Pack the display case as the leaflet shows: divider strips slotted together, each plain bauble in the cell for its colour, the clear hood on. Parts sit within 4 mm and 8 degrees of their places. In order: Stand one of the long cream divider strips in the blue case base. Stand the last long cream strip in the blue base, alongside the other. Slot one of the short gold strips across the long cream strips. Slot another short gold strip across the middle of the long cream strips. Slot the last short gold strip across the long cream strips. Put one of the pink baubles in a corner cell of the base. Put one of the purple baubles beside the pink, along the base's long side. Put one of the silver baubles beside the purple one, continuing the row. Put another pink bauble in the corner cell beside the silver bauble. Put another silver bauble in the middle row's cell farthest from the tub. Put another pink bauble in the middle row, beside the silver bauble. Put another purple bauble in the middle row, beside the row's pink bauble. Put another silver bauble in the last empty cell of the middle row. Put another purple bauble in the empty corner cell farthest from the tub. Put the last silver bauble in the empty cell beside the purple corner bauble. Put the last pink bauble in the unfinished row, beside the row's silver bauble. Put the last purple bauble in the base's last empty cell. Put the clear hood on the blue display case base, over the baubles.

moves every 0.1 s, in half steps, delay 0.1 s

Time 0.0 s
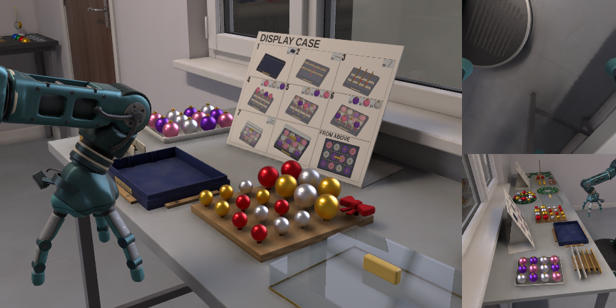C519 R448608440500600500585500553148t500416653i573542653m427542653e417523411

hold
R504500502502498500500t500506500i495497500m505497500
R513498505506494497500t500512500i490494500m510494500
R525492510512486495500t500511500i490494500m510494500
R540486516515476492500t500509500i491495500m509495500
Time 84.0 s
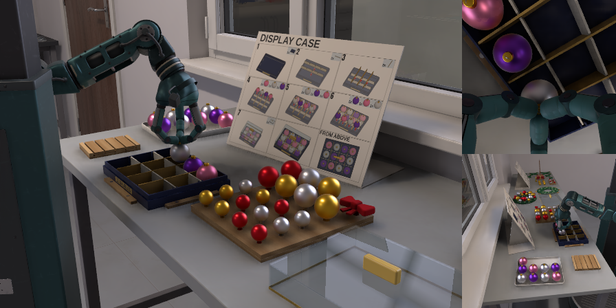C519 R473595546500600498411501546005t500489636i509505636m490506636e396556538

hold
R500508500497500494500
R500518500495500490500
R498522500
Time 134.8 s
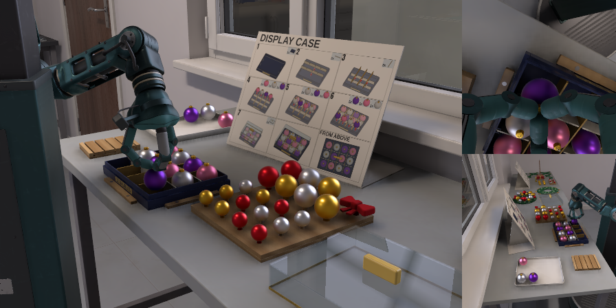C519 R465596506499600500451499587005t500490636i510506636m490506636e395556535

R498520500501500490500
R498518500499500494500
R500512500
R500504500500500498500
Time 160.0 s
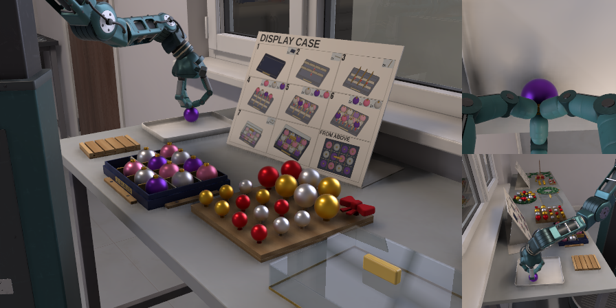C519 R471598644500600500400500500005t500489636i509505636m490506636e421531588

R497436492500502500500t500505497m506496496
R491438471500508500500i494496495m506496495
R482456441500514502500
R473476414498520502500
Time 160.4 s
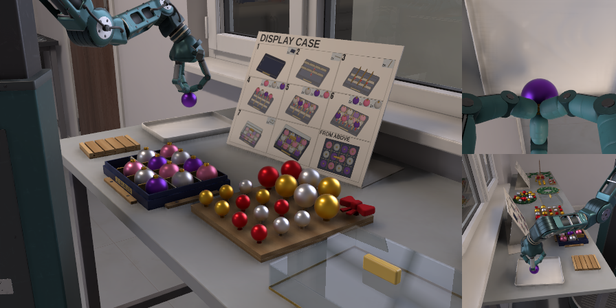C519 R470586638500600501400500506005t500489636i509505636m490506636e418537582

R465492395498526500500
R463500385498530500500
R462502381498530502500
R464502381498530502500
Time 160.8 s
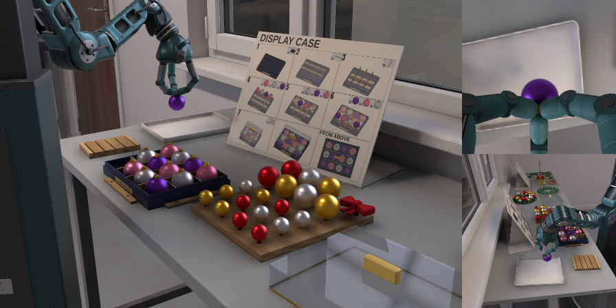C519 R462584614500600501403500526005t500489636i509505636m490506636e410548566

R462502381498528500500
R462502379496530500500
R462502381496530502500
R464502381498530502500
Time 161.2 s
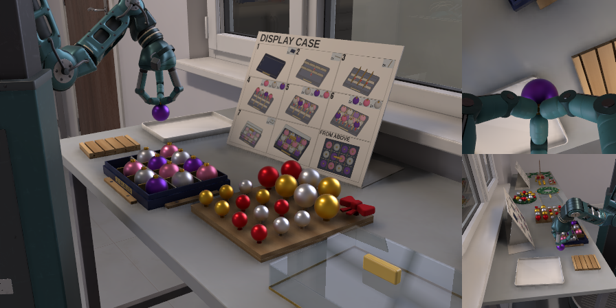C519 R454584588500600500411500546005t500489636i509505636m490506636e401554550

R464502381498530500500
R462502381496530500500
R462500383496530500500
R465500389498528500500
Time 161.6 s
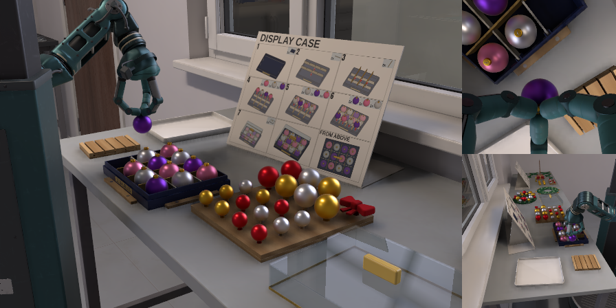C519 R447584562500600500424500565005t500489636i509505636m490506636e389556535

R468502397498524500500
R474518416498520500500
R482540441498516500500
R491550467t500505496i495496496m506495495
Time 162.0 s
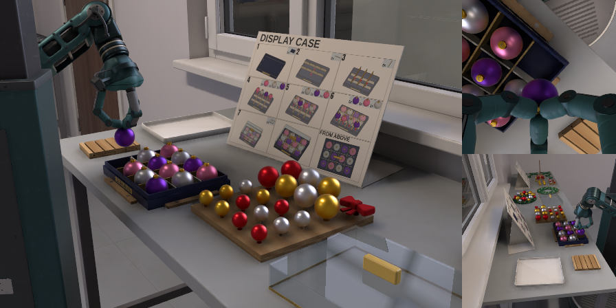C519 R441588544499600500435500576005t500489636i509505636m490506636e376554528

R497546486498504500500
R500532496
R500514498
Ri495496496m506495495
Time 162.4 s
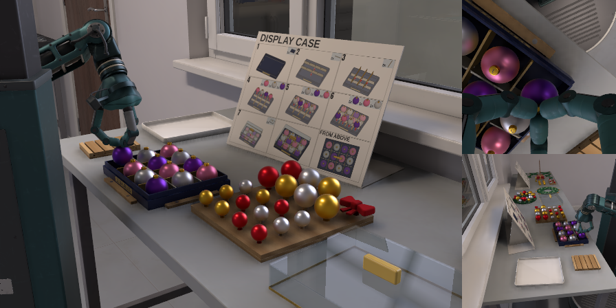C519 R441595542499600499436500577005t500489636i509505636m490506636e373554527

Ri495496496m506495495
Ri495496496m506495495
R500506500500500498500i495496496m506495495
R500516500499500494500i495496496m506495495
R500520500499498494500i495496496m506495495
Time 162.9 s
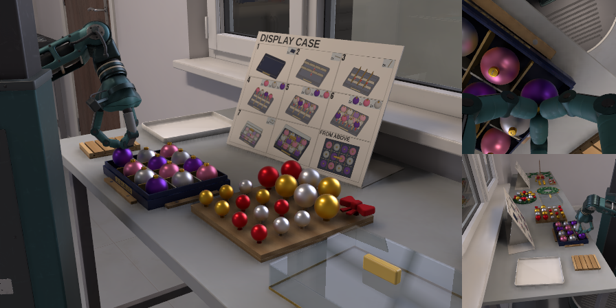C519 R441597542501600499436501577005t500489636i509505636m490506636e372553526

R498520500500500496500i495496496m506495495
R498514500500500496500i495496496m506495495
R500506500500500498500i495496496m506495495
Ri495496496m506495495
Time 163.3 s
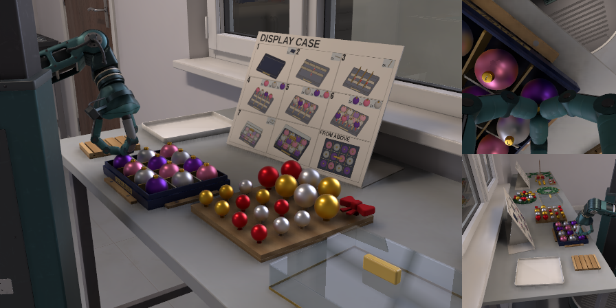C519 R441600542504600499436503576005t500489636i509505636m490506636e370553525

Ri495496496m506495495
Ri495496496m506495495
Rt500503498i498498498m503497497
Rt500500499i499500500m501500500
R500500500500498500500t500499500i501500500m499500500
Rt500498500i502501500m498501500
Rt500497500i503502500m497502500
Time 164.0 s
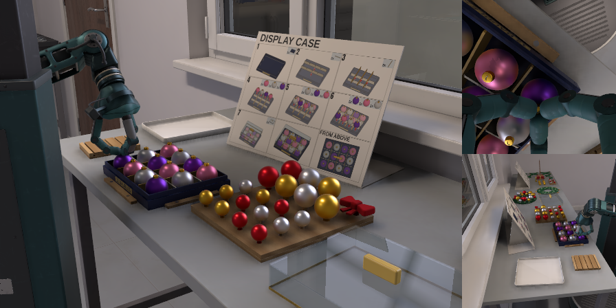C519 R441600542503600499435503576006t500488636i509505636m490506636e370553525

Rt500495500i505503500m495503500
hold
Ri503502500
R500494500
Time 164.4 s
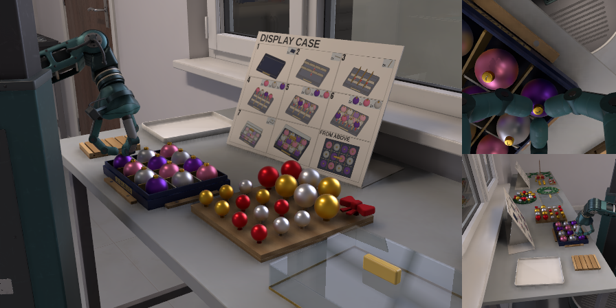C519 R441600542503600499435503576017t500483636i514508636m485509636e370553525

R500482500
R502464500
R500448500
R500448502
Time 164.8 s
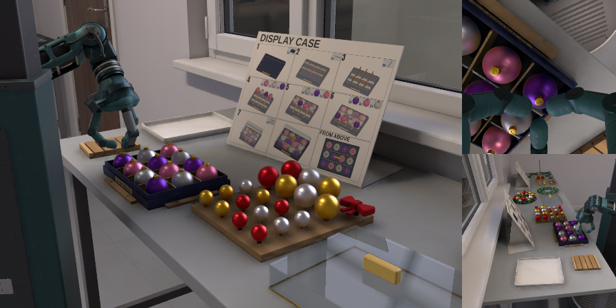C519 R441592542504600499435503576018t500483636i515509636m485509636e371553526

R500460502
R500476500
hold
hold
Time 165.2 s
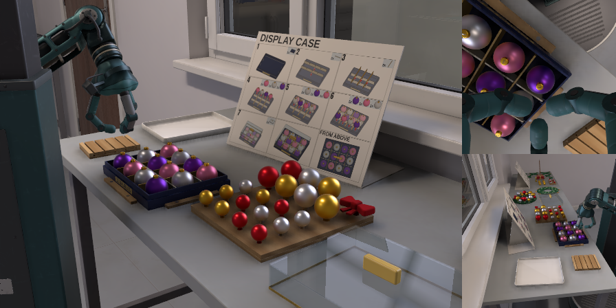C519 R441587542504600499435503576018t500483636i515509636m485509636e373554527

hold
R500500500t500497503i502501503m498501503
Rt500483512i514508512m486508512
Rt500464517i535520518m465520518
Rt500445513i550529513m451528513
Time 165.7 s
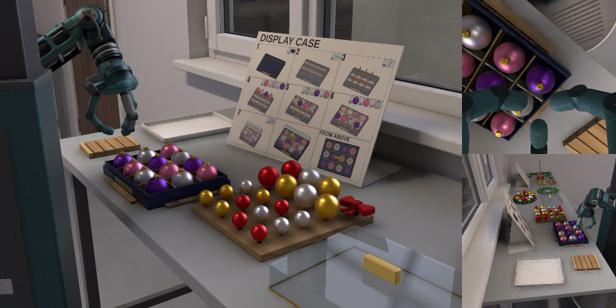C519 R441587542503600499435503576051t500466648i529517649m471517649e374554527

Rt500453505i544525504m456525504
Rt500469498
hold
hold
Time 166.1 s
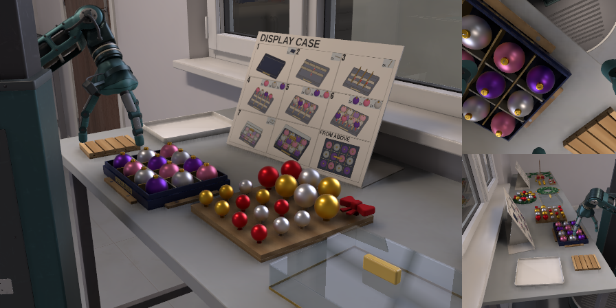C519 R441587542503600499435503576148t500417653i572541653m428542653e374554527

hold
hold
B500500504
B500500518
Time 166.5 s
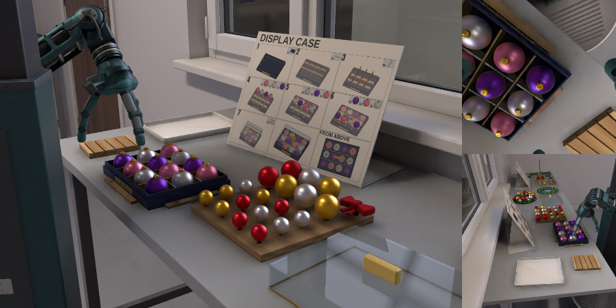C519 R441587543503600499435503576148t500415652i573542653m427542653e374554527

B500500536
B500500552
B500500560
R498500502 B500500561
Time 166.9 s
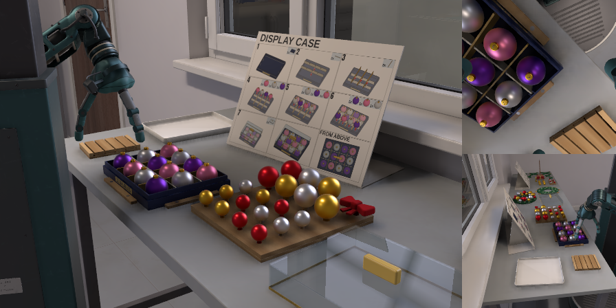C519 R436587549504600499425503566148t500416652i573542653m427542653e372554524

B500500555
R500500500 B500500542
B500500525
B498500508
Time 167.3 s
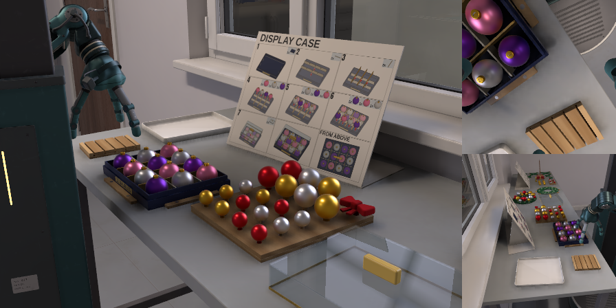C519 R432587555504600500417503556148t500416652i573542653m427542653e371554522

R502500498 B493500497
R502500498 B484500493
B475500491
B467500490
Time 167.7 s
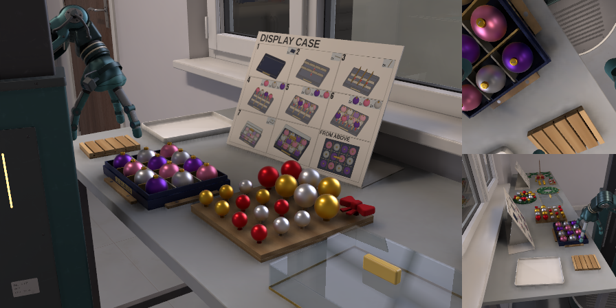C519 R434587549504600499418503557148t500416652i573542653m427542653e373554516

B460501487
B452501485
B446501484
B441501483
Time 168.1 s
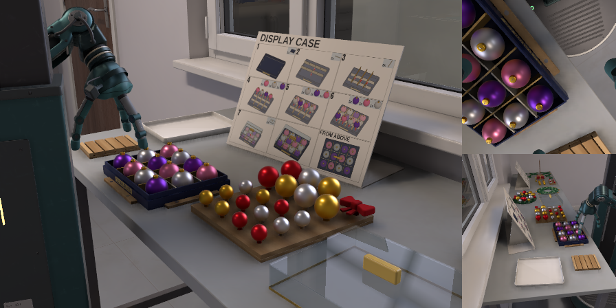C519 R442587528504600499421503561148t500416652i573542653m427542653e379554498

B437501480
B433501479
B431501478
B431501477
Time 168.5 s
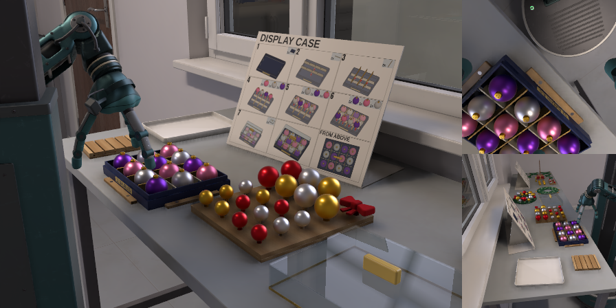C519 R450587496504600499424503565148t500416652i573542653m427542653e386554471

B431502477
B431502477
B433501480
B437501482
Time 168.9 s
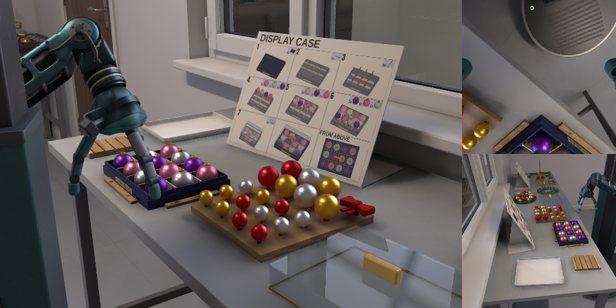C519 R458587464503600499429503570148t500416652i573542653m427542653e392554443

B442501481
B447501482
B454501485
B461501488
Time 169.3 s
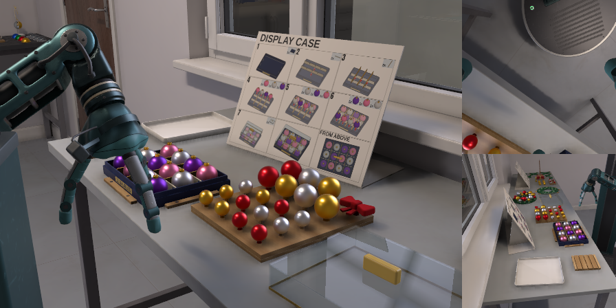C519 R462587437503600499433503574148t500416652i573542653m427542653e395554421

B468501491
B476500493
B485500496
hold
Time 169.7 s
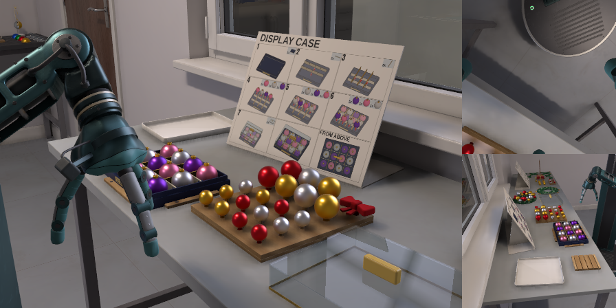C519 R463587425503600499435503576148t500416652i573542653m427542653e396554410

hold
hold
hold
hold
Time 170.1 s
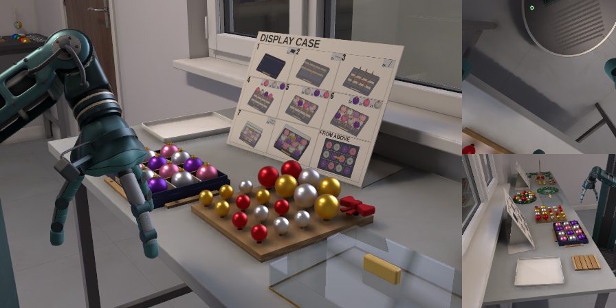C519 R463587426503600499435503576148t500416652i573542653m427542653e396554410

hold
hold
hold
R504494502t500503500i499499499m502499499
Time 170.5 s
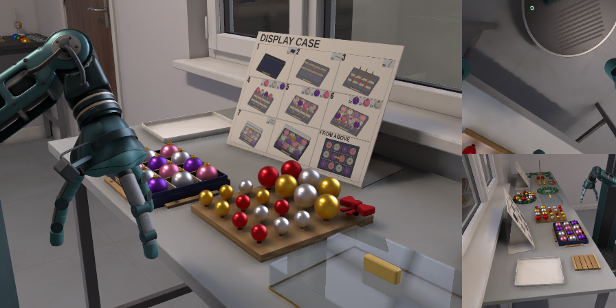C519 R463587426503600499435503576148t500416652i573542653m427542653e396554410

R510486499t500509500i494496499m507496499
R520486496500498500500t500513500i491495499m510494499
R532492495500494500500t500511500i490494500m510494500
R548496495500492500500t500507500i490494500m510494500
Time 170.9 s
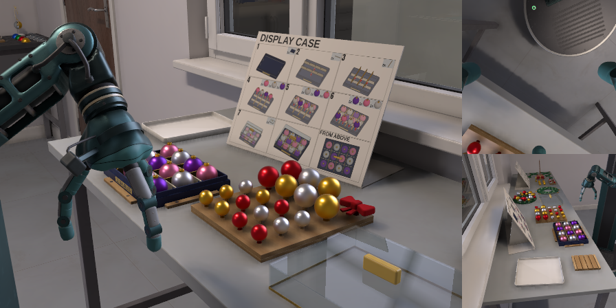C519 R467584425504600499433503575128t500428652i563537652m437536652e399555413

R560498494500492502500t500505500i489494500m510494500
R573500491500490502500t500504500i490494500m510494500
R583500490500490500500t500506500i490494500m510494500
R587498489500488500500t500507500i489494500m510494500
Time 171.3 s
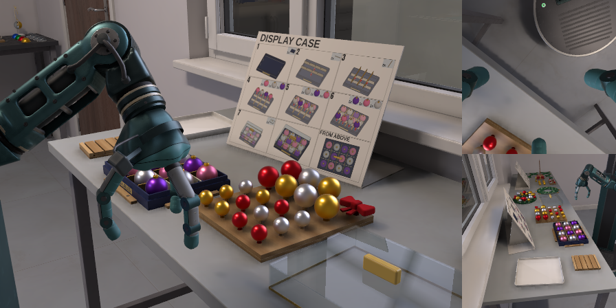C519 R482584424502600500428502570105t500435652i551529652m449529653e412556419

R589498489500488500500t500508500i489494500m510494500
R589498489500488498500t500509500i490494500m510494500
R589500489498488498500t500509500i490494500m510494500
R587500489498488500500t500509500i490494500m510494500
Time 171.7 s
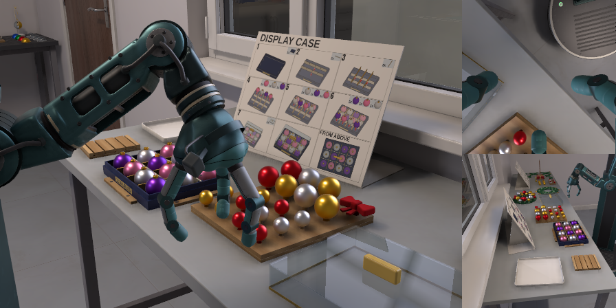C519 R502584421501600499422502563079t500446653i538522652m461522653e429554422

R587498487500488500500t500509500i490494500m510494500
R589498489502488500500t500512500i490494500m511494500
R589500489500490498500t500512500i490494500m511494500
R589500489500490498500t500512500i496497500m505497500
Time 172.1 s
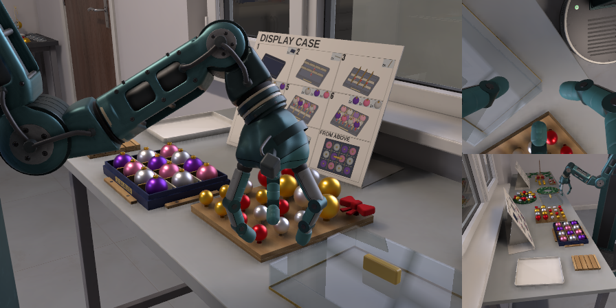C519 R522584419500600499417501556051t500459653i526515653m474515653e445549423

R587500489500488500500t500512500i495497500m505497500
R587498489500488500500t500512500
R585498490500488498500t500502499i495497498m505497498
R575498491500490498500t500504498i491495497m509495497
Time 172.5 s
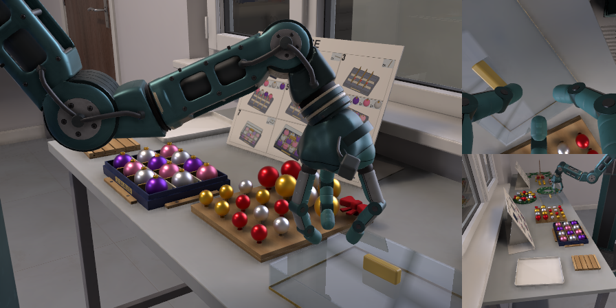C519 R541584417500600500412500548034t500472652i521512652m479512652e461541422

R562500492500492498500t500501500i501500500m501500500
R548502495500494498500t500505500i498499500m502499500
R536506496500496498500t500506499i496498498m504498498
R524510498502496498500t500500501i502501501m497502501
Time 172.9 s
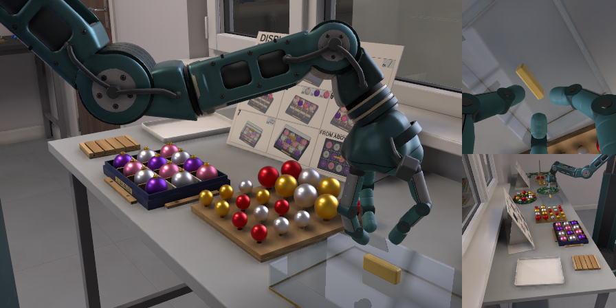C519 R552585416500600499410500544025t500476652i517510651m483510651e471533421

R514512499t500499501
hold
R500502500
hold
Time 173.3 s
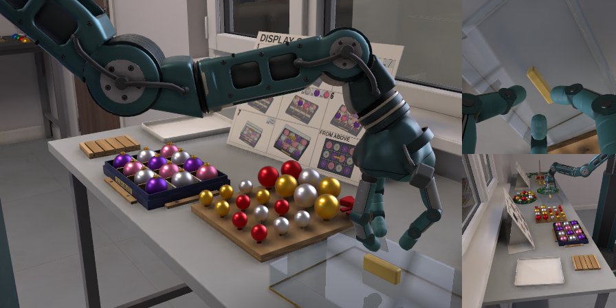C519 R554586416500600500410500543031t500475652i520512652m479512652e472532421

hold
R502512500498496500500
R502524500498492500500
R502532500500492500500
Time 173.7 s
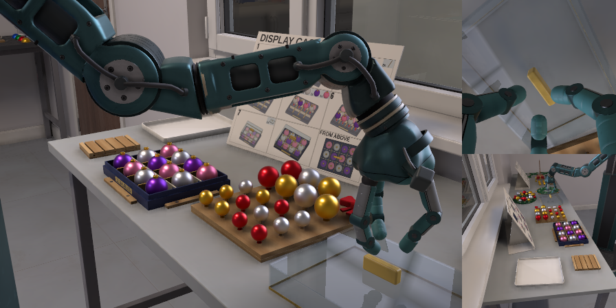C519 R554589416500600499408500540032t500475652i521512652m479512652e472532421

R500538500500494500500
R500534502500496500500
R500526502
R500514500
